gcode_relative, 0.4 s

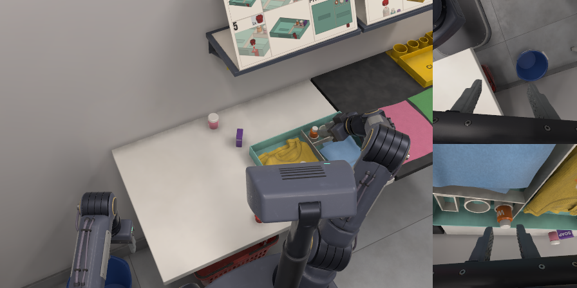R 453 -467 88, 66 24 -71, -34 94 0, 36. L 293 318 172, 0 0 -100, 43 90 0, 70. Base. Camera -293 269 1274, 57 -24 -79, -42 -91 -2

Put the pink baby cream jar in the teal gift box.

T1 G91 G1 X11.7 Y38.3 Z19.5 A-1.0 B2.5 C-3.3 S45.5
T2 G91 G1 X0.1 Y0.0 Z0.0
